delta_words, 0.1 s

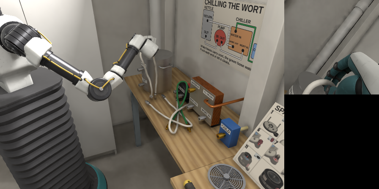R 5 377 1156, 1 72 69, 1 -69 72, 0, tips 17 42 123, 24 56 125, 5 56 125, -10 43 56, -22 42 51. Base. Camera 726, -3 51 86, 100 5 0

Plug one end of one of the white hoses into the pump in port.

R right 12 down 23 near 29 tipnear 1 ccw 1t501521491i498488495m500487494r500500500l500500500
